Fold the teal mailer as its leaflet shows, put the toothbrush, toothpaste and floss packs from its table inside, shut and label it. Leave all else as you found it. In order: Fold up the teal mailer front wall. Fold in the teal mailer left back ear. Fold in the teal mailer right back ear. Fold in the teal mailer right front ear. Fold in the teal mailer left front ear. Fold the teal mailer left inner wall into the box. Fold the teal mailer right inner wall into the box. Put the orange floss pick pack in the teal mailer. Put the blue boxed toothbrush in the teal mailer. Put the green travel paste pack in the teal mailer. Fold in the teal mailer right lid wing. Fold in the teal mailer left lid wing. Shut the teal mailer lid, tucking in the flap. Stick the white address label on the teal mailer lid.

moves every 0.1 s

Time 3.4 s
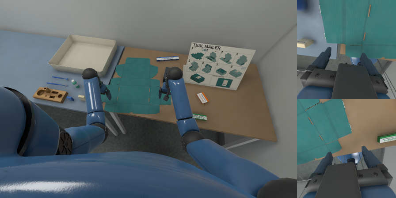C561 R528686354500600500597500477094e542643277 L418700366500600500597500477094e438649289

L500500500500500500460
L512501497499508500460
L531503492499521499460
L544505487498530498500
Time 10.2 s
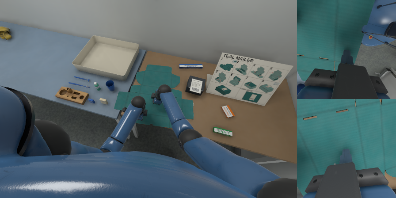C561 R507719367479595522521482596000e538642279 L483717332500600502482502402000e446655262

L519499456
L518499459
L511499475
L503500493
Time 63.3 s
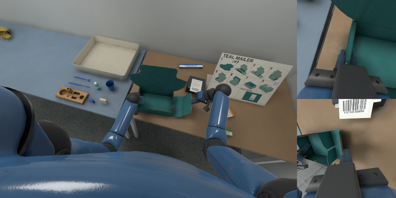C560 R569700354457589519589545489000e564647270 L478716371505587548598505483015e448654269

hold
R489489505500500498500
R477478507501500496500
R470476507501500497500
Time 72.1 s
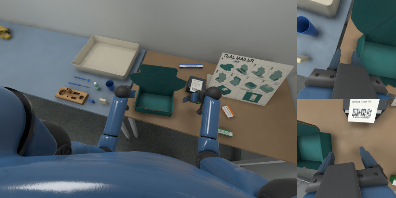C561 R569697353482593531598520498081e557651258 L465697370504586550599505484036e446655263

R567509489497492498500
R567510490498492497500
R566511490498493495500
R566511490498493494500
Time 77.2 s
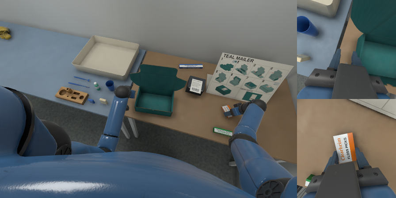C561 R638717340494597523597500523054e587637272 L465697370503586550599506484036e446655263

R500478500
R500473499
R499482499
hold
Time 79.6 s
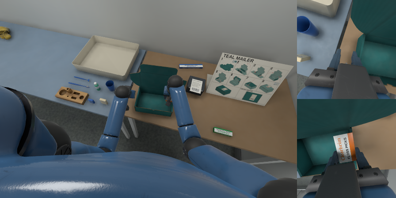C561 R532695359504598518598499482053e543647271 L465697370503586550599506484036e446655263

R464509511506500500500
R481506508504500500500
hold
hold
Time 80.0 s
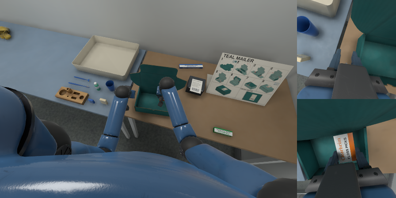C561 R522697363504597524598500482053e540646272 L465697370503586550599505484036e446655263

hold
hold
hold
hold
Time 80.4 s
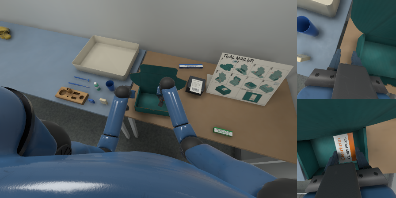C561 R522697363504597524598500482053e540646272 L465697370503586550599506484036e446655263

R500499500
hold
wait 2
R500511500
R500524500
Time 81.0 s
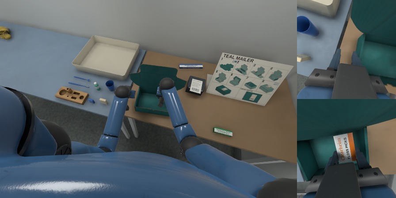C561 R522701363504597523598500482053e540646272 L465697370503586550599506484036e446655263

R501531499
R500532499
R500528500
R500523500
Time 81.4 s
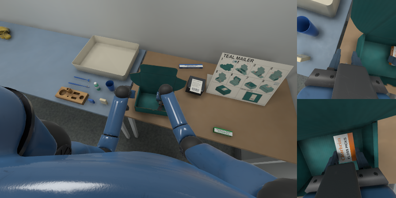C561 R522714363504597523598500482053e540646272 L465697370503586550599506484036e446655263

R500518500
R500512500500500500510
R500505500
hold
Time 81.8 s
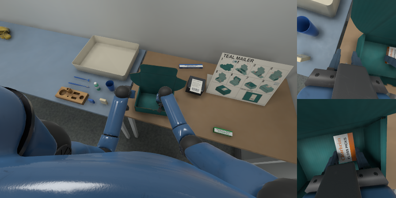C561 R522718363504597523598500482054e540645273 L465697370503586550599506484036e446655263

hold
hold
hold
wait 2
R500492500 L500485500
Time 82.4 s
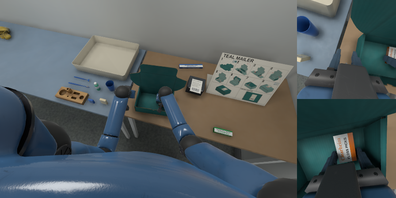C561 R522718363504597523598500482063e540645273 L465696370503587550599506484036e446655263

R500481500 L500473500
R500460500 L500480500
R497444498
R483454491
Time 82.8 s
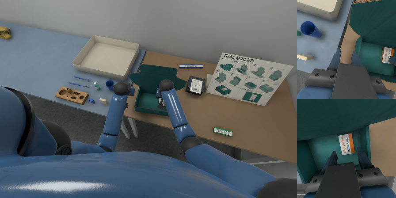C561 R522702363504597524598500482063e540646271 L465689370503586550599505484036e446654264

R467473483
R461483480
R463485481
R478491488500500500500
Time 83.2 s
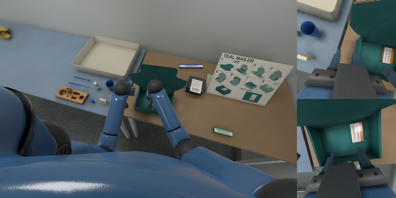C561 R505692354504597524598500482063e535647268 L465689370503586550599505484036e446655264

R493497496 L500499499
hold
hold
hold
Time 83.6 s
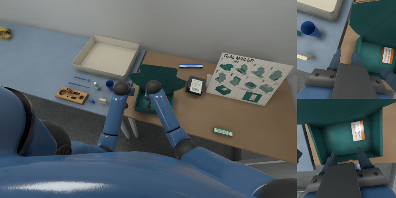C561 R505692354504597524598500482063e534647268 L465689370503586550599506484036e446654264

hold
B501499503
L500500500 B504495511
B508489523
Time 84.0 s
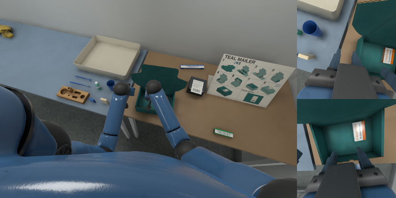C561 R505691354505597524598500482063e535647268 L465689370503586550599505484036e447655265

B512483535
B515478545
B519474554
B522470562
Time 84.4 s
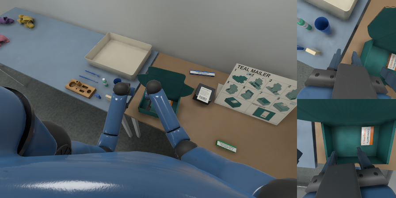C561 R505692354504597524598500482063e533647267 L465689370503586550599506484036e445655265

B524468568
B525466573
B527465575
B527465575
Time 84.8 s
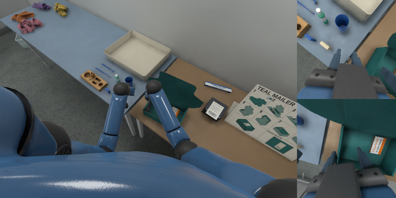C561 R505692354504597524598500482063e533647266 L465689370503586550599505484036e445655265

B527466574
B525467572
B523469567
B520472560
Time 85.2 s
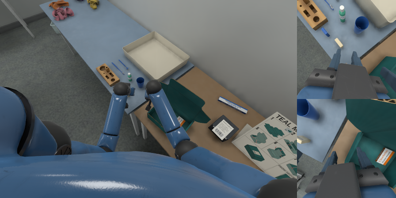C561 R504692354504597524598500482063e533647266 L464689370503586550599506484036e445654264

B518476551
B514480541
B510485530
B506491519
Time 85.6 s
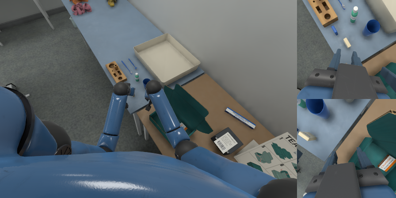C561 R504692354504597524598500482063e534647268 L464689370503586550599506484036e445654264

R499499499
hold
hold
hold
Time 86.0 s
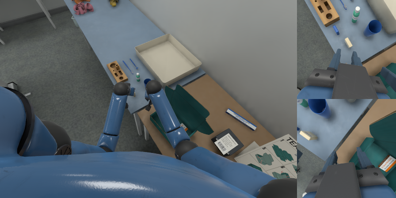C561 R505692354504597524598500482063e535647268 L465689370503586550599505484036e447655264

hold
hold
hold
hold
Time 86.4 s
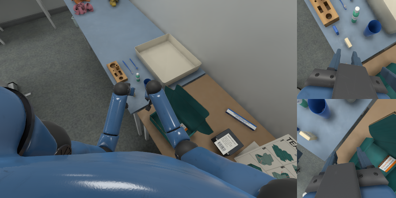C561 R505692354504597524598500482063e534647268 L465689370503586550599506484036e446654264

hold
R502473503502495500500
R507446508504489499496
R514437511505487499500
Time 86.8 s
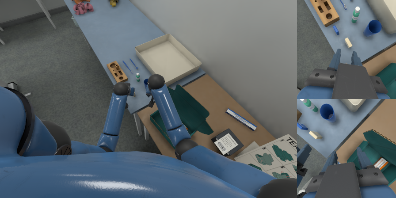C561 R506680356503596527600500490063e535646269 L465689370503586550599505484036e446654264

R521439513507488499500
R532447517508488497500
R543456519509489496496
R553469516507490496500
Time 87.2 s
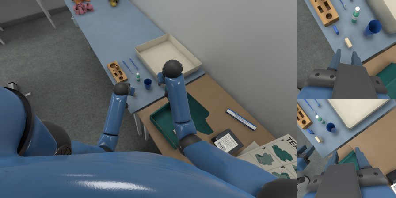C561 R520657363500592539600496508055e538644275 L465689370503586550599505484036e446655264

R561480510504491496496
R564489503501492497500
R565496497500493497496
R565502492499492497500
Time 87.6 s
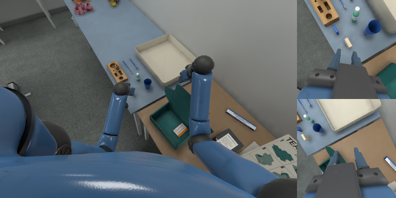C561 R551651364499591541597491523047e549645275 L465689370503586550599505484036e446654264

R563506488497492497500
R562511485496492498500
R561516484495491498500
R559521484495491498500
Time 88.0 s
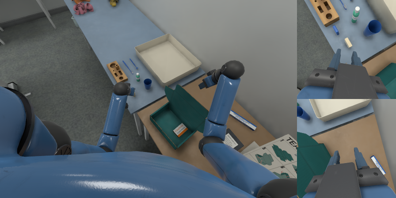C561 R579657357496594535593490536047e560645273 L465689370503586550599505484036e446655264

R557525484494492498500
R556529483493492498500
R555531482493492497500
R554533481494492496500
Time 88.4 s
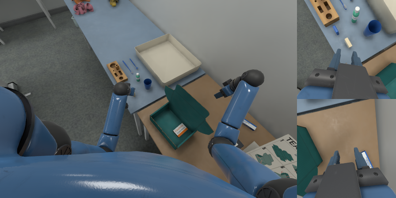C561 R603670349495597525587492549047e569645270 L465689370503586550599505484036e446654264

R553534481494492495500
R553536481495492495500
R552536481495492494500
R551536481496492493500
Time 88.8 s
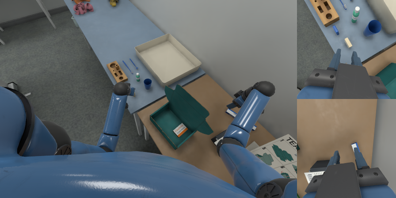C561 R624684341498598517580491559047e577643269 L465689370503586550599505484036e446654264

R551537480497492493500
R551537480497493492500
R549535481497493492500
R540529483498494492500
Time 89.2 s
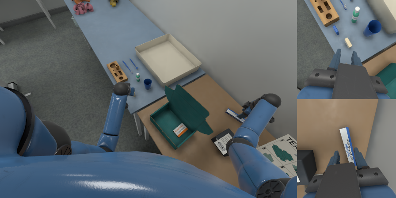C561 R646701332506599513572487568047e585640268 L465689370503586550599505484036e446655264

R530522488500495493500
R516511494
R505502499500500498500
hold
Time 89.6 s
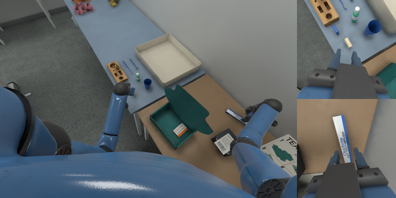C561 R654707328511599513568483571047e588639268 L465689370503586550599506484036e446655264

hold
R499511502
R499522504
R499523503
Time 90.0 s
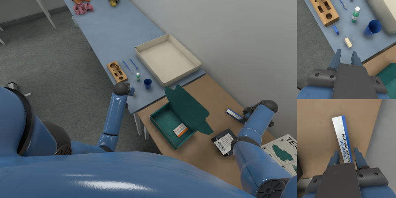C561 R654713329512599513568483571047e589638269 L465689370503586550599506484036e446655264

R500519501
R500513500
R500506500
R500501500
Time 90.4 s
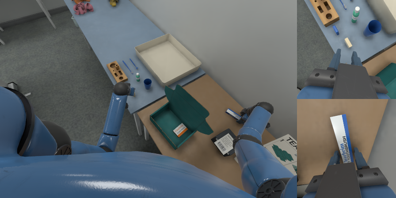C561 R654718329512599513568483571047e590636271 L465689370503586550599506484036e446654264

hold
R500500500500499500496
hold
hold
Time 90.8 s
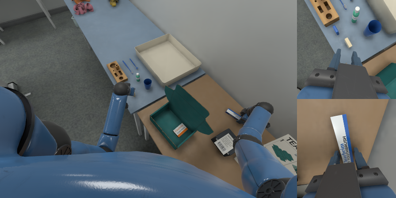C561 R654718329512598513567483572044e591636271 L465689370503586550599506484036e446654264

hold
R499500499500500500496
hold
R500499500500500500496
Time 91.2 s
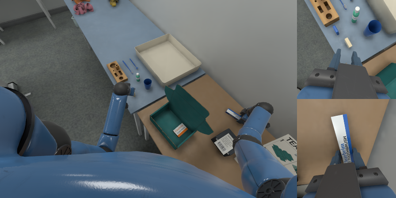C561 R654718329512598513567483572036e590636271 L465689370503586550599506484036e446655264

hold
R500500500500500500496
hold
R500499500500500500496
R500494500500500500505
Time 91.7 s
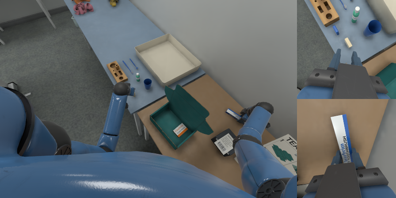C561 R654718329512598513567483572034e590636271 L465689370503586550599506484036e446654264

R500487500
R500479500
R499474499
R500482499
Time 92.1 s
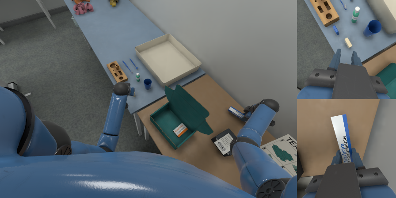C561 R654710329512598513567482572034e588638269 L465689370503586550599506484036e446654264

R500494500
hold
hold
hold
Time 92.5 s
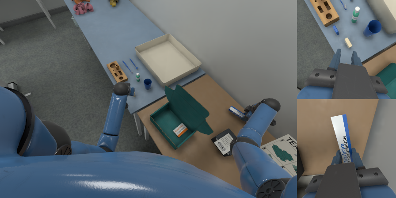C561 R654708329512598513567483572034e588638269 L465689370503586550599506484036e446654264

hold
R479483496499500501500
R459467493498500502500
R450461491
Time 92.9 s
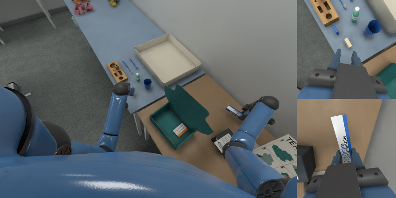C561 R643699327511599511568484572034e581643265 L465689370503586550599506484036e446654264

R448460491
R450462491500500500500
R456466492501500499500
R474480495
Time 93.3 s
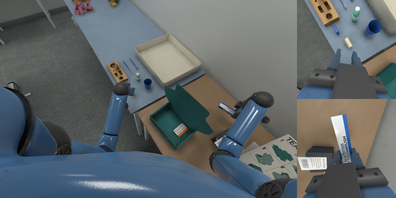C561 R623683324512598513567482572034e569649258 L465689370503586550599505484036e446655264

R491494498
hold
R501500500
hold
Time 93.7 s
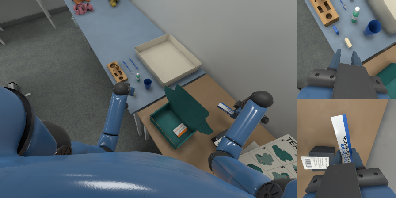C561 R622683324512599512567483572034e568650257 L465689370503586550599506484036e446654264

hold
hold
R500499499
hold
hold
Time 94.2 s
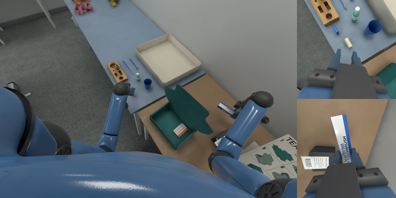C561 R622683324512599512567483572034e568650257 L465689370503586550599506484036e446655264

hold
B499502498
B497506492
B494513484
